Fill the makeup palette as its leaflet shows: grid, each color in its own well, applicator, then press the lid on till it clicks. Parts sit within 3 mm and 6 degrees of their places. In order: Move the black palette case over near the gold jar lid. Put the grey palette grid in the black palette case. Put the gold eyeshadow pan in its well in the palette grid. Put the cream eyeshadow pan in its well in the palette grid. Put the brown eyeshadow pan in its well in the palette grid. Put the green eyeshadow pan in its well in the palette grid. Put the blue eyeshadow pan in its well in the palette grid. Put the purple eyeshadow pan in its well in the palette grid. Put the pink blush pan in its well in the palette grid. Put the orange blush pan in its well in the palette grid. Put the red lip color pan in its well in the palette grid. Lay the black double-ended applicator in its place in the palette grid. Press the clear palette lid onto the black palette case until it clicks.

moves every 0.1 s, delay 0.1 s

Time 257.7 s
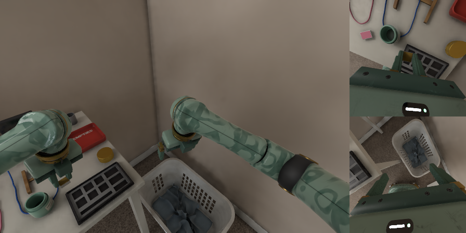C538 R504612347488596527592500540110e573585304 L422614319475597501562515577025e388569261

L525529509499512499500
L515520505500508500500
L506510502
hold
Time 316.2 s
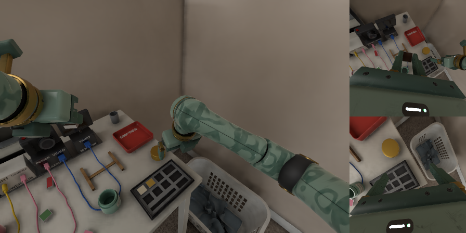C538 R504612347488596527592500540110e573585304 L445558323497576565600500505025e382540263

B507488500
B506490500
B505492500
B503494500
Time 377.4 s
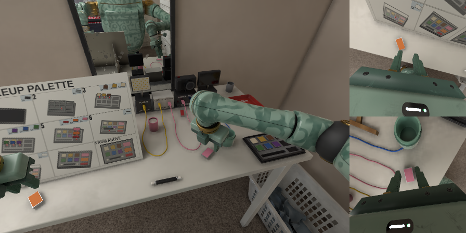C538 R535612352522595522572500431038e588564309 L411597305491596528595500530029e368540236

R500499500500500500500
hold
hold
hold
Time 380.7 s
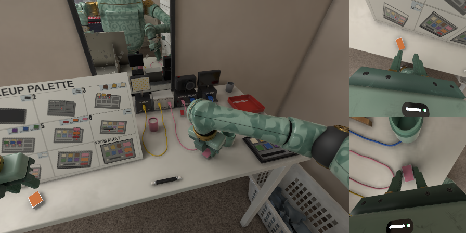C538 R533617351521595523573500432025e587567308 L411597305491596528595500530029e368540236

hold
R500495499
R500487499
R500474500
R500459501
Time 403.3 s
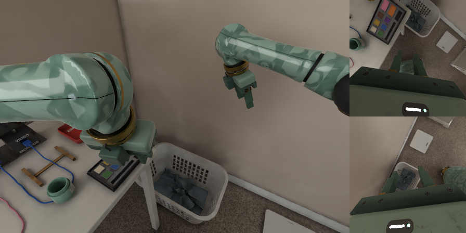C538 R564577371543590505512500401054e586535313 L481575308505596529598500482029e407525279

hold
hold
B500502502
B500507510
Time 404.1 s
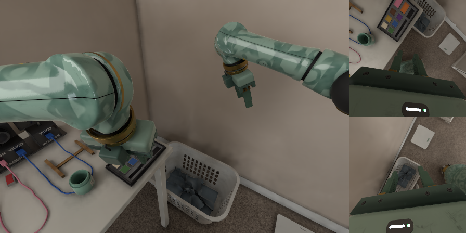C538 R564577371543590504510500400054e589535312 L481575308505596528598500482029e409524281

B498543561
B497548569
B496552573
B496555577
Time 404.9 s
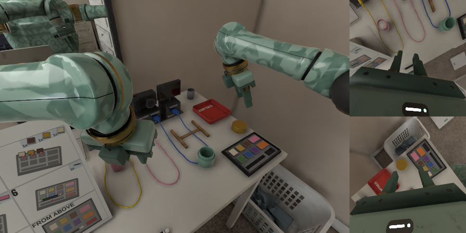C538 R564577371543590504510500400054e592535312 L481575308505596528598500482029e412525282

B497549570
B497545564
B498539555
B499533546
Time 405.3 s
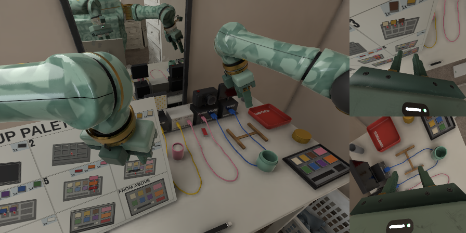C538 R564576371544590504510500400054e590535312 L481575308505596529598500482029e411525281

B499526536
B499518525
B500509514
hold
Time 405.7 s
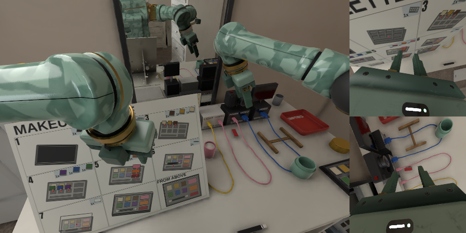C538 R564576371544590504510500400054e587535313 L481575308505596529598500482029e408525280

hold
hold
hold
hold
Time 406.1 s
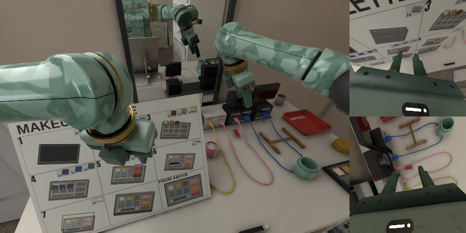C538 R564576371543590504510500400054e586535313 L481575308505596529598500482029e407525279

hold
R500508499
R500518499
R501529499
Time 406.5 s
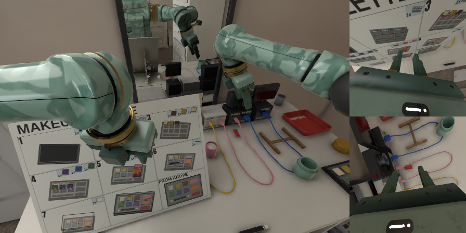C538 R564579371543590504510500400054e586536314 L481575308505596529598500482029e407525279

R501538499
R500545498
R500547498
R500544498
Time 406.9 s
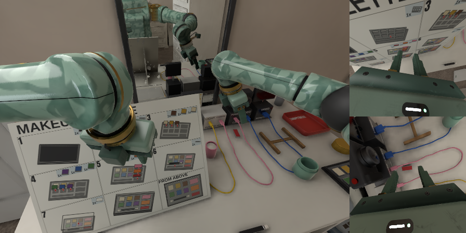C538 R564596371544590504510500400054e586545313 L481575308505596529598500482029e407525279

R500537498
R500527499
R500517499
R500508499
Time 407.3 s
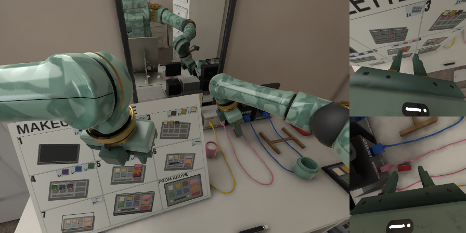C538 R564611371544590504510500400054e585554312 L481575308505596529598500482029e407525279

hold
hold
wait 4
R500500500500501500500
R500502502
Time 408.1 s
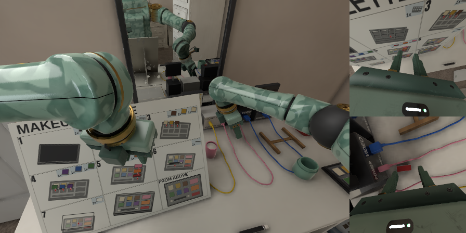C538 R564612371543590505510500400054e585556312 L481575308505596529598500482029e407525279

R501503503500501500500
R501503503
R500503503500501500500
R500503504
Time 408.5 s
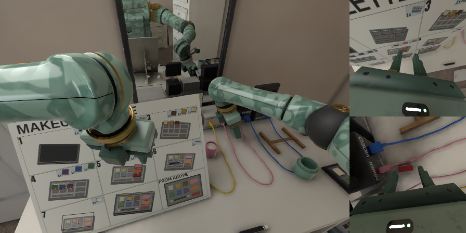C538 R564613373544590504508500400054e583556313 L481575308505596529598500482029e407525279

R500503503
R501504502
R501505501
R500505500500501500500
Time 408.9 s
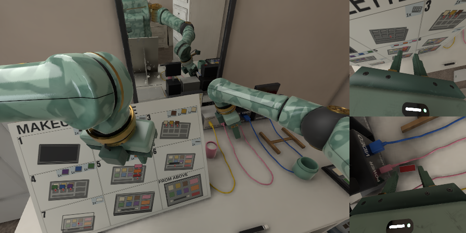C538 R565615374544590503508500400054e581557313 L481575308505596529598500482029e407525279

R499504499
R500504499
R501505500
R500499499
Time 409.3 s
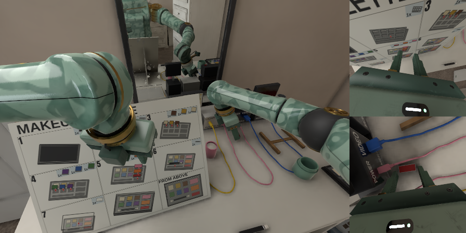C538 R564617374543590503507500400054e581558313 L481575308505596529598500482029e407525279

R500499499
hold
hold
hold
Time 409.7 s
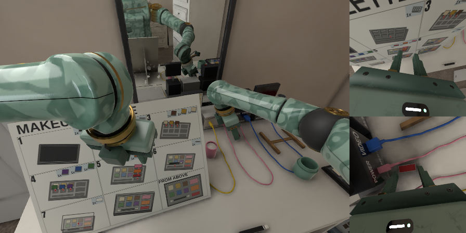C538 R564617374543590503507500400054e581558313 L481575308505596529598500482029e407525279

hold
R501497500500499499500
R501494500
R503495500
R505498500
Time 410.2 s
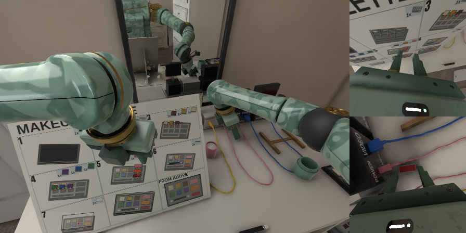C538 R564616374544590503508500400054e581558313 L481575308505596529598500482029e407525279

R506499500
R506499500
R504499500
hold
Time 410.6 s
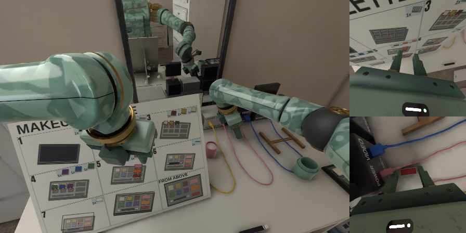C538 R567616374544590503508500400054e582558313 L481575308505596529598500482029e407525279

hold
R500499499500500500460
R500499499500500500460
R500499500500500500460
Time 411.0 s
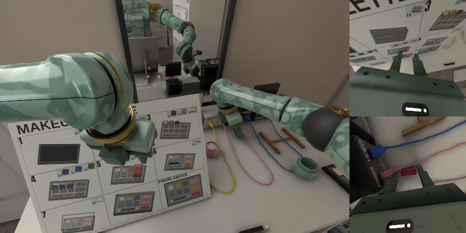C538 R567616374544590503508500400043e583558313 L481575308505596529598500482029e407525279

R500499500500500500490
R499499500500500500490
R498499499500500500490
R496498499
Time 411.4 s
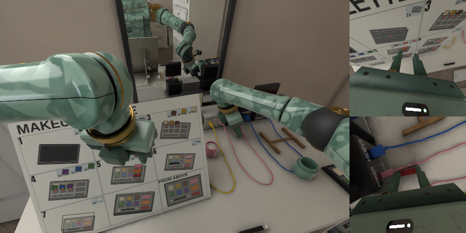C538 R567616374544590503508500400043e582558313 L481575308505596529598500482029e407525279

R494495499
R493491499
R493484499
R493477499
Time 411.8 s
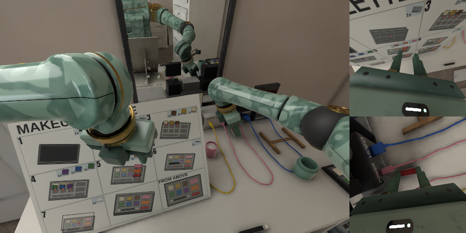C538 R565614374544590503508500400043e581557313 L481575308505596529598500482029e407525279

R494470499
R494468499
R496478499
hold
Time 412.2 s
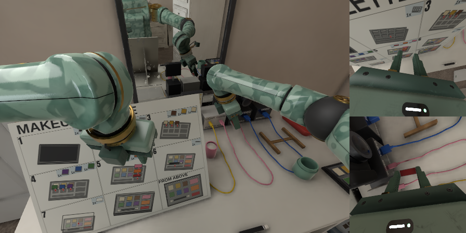C538 R562602374544590503508500400043e581551314 L481575308505596529598500482029e407525279

R500499500
hold
hold
R500495499
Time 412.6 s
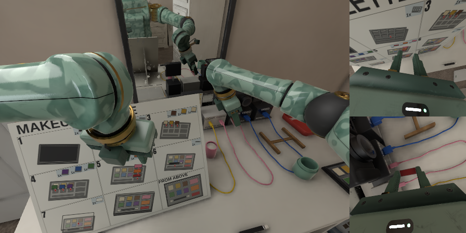C538 R562600374544590503508500400043e581550314 L481575308505596529598500482029e407525279

R500491499
R500490500
R500492500
hold
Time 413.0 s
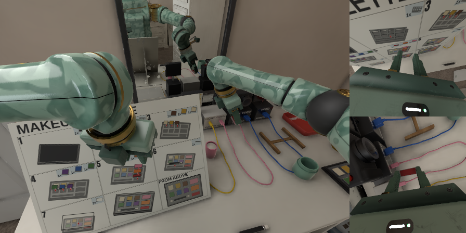C538 R562597374544590503508500400043e581548315 L481575308505596529598500482029e407525279

hold
hold
R500499499 B499498500
B497493500
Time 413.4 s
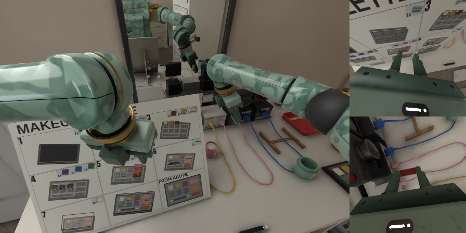C538 R562597374544590503508500400043e581548315 L481575308505596529598500482029e407525279

B493486500
B489478500
B486471500
B483464500
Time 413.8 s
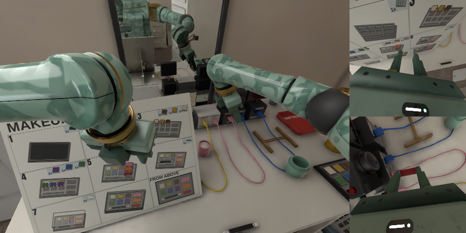C538 R562596374544590503508500400043e580548315 L481575308505596529598500482029e405525279

B480460500
B478456500
B478454500
B477453501
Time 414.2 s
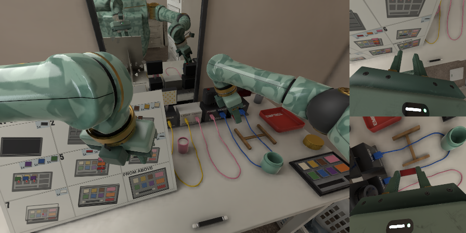C538 R562596374544590503508500400043e578548315 L481575308505596529598500482029e404525280

B477453500
B478455500
B480458500
B482463500
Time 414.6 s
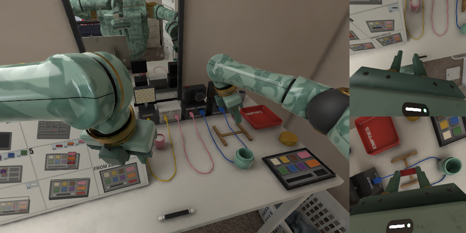C538 R561597374544590503508500400043e578548315 L481575308505596529598500482029e404525279

B484468500
B487474500
B491482500
B495490500
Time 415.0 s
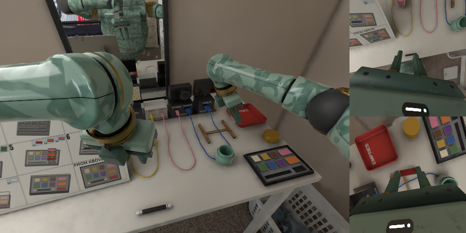C538 R561597374544590503508500400043e579548315 L480575308505596529598500482029e405525279

hold
hold
hold
hold
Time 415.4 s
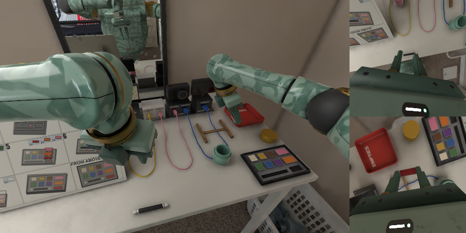C538 R562597374544590503508500400043e581548315 L481575308505596529598500482029e407525279

R504493496500495501500
R509488492499488501500
R517487485498482501500
R522490479497477501500
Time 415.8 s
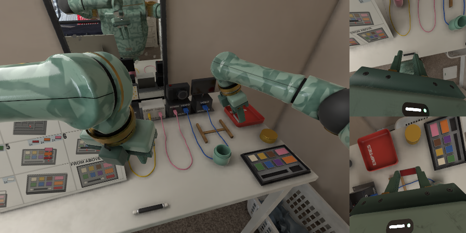C538 R564593372543590508520499402043e586547313 L481575308505596529598500482029e407525279

R526495475497475501500
R529498473497474501500
R530499472496474501500
R529500472496474501500
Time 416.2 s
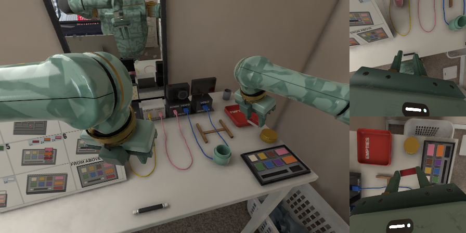C538 R575592361537591520555497416043e605548303 L481575308505596529598500482029e407525279

R529500472496474501500
R529500472496474501500
R529500472496474501500
R528501471497474501500
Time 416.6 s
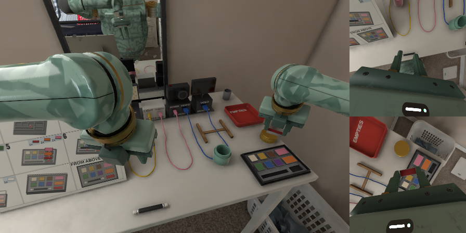C538 R587592349527592528582493444043e622548286 L481575308505596529598500482029e407525279

R526502472497474502500
R523505475497474502500
R521512477497474501500
R519518479497473500500
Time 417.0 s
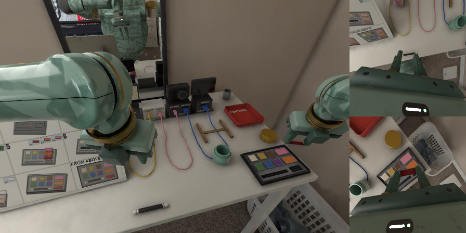C538 R597594338514594532598493480043e634541266 L481575308505596529598500482029e407525279

R517526482497474500500
R513532485498477500500
R508529489499483500500
R504520494499488500500
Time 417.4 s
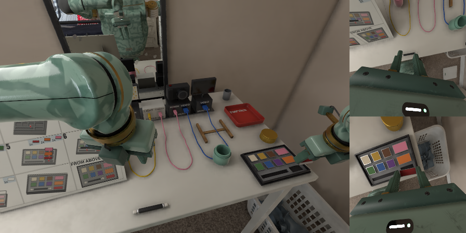C538 R604606331503595532598491515043e637535254 L481575308505596529598500482029e407525279

R502510498
hold
hold
hold
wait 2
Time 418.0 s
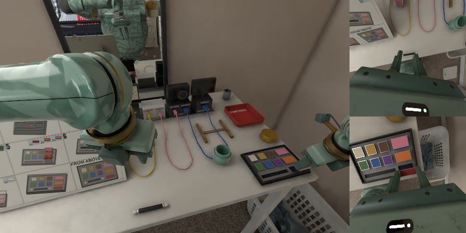C538 R605610330501595531597491523043e637535253 L481575308505596529598500482029e407525279

hold
R499500500
R499502501500499499500
R499503502
R498502503
R498502503
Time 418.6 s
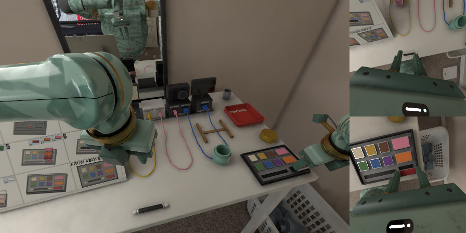C538 R604611331502595531597491524043e637536254 L481575308505596529598500482029e407525279

R498503503
R499504502
R500504500
R500504499
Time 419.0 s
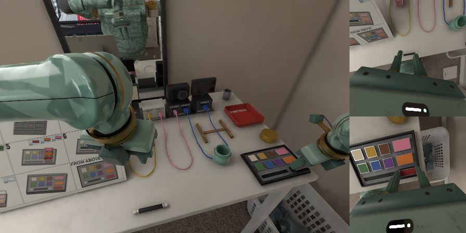C538 R604613332502595531597490524043e637537256 L481575308505596529598500482029e407525279

R500504499
R500504500
R500504500
R500499500
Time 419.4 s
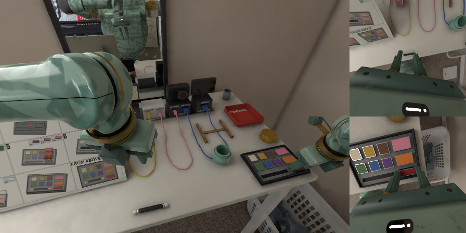C538 R604614332502595531597491524043e637537256 L481575308505596529598500482029e407525279

hold
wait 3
R500500499
hold
R498499501
